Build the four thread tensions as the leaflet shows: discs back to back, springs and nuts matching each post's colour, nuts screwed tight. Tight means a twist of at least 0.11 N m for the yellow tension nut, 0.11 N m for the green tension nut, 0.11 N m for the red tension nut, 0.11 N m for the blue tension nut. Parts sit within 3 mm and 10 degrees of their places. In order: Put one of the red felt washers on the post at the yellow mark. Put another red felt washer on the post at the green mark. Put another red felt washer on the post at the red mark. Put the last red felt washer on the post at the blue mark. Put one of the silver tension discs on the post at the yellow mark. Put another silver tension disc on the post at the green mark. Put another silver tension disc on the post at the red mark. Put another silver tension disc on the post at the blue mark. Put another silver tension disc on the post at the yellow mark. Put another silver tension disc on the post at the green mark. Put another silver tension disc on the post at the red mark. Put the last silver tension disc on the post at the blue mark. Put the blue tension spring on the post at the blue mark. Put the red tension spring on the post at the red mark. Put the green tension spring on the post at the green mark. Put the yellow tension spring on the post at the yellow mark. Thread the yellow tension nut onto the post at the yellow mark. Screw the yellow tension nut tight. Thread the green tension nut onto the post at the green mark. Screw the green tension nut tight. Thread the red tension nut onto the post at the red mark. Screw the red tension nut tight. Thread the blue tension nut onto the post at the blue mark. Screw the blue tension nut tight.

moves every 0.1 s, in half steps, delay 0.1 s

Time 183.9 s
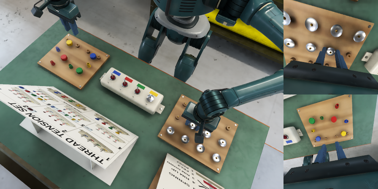C564 R429642390500600500414500552030e413590464 L547672303500600500414500552029e617601328

hold
L500478500e498486501
L496452501
L482430509
L466422521
L444434535
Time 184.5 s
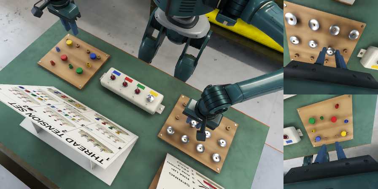C564 R429642390500600500414500552030e413590464 L546663304500600500414500552029e616597328

L425454544
L413476550e430472483
L412490553e424476485
L411496554e419480488
L411500554
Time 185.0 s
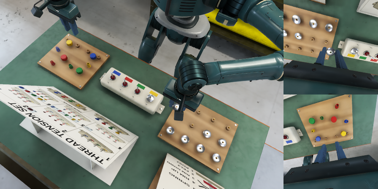C564 R429642390500600500414500552030e413590464 L525653317501600500414501552029e597589324

L408500554
L411500554
L412500553
L420504547
L438510537e437500510
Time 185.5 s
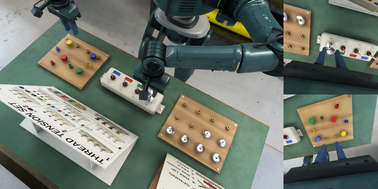C564 R429642390500600500414500552030e413590464 L502653331501600500414501552029e573589324

L459516526e460502507
L483514510e482502503
L494506502
hold
hold
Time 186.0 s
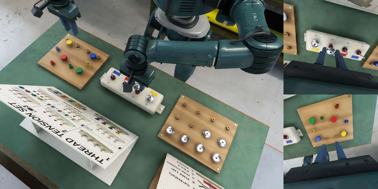C564 R429642390500600500414500551030e413590464 L494655336500600500414500552029e567589325

L503504500
L503508500
L503512500
L500512500
hold
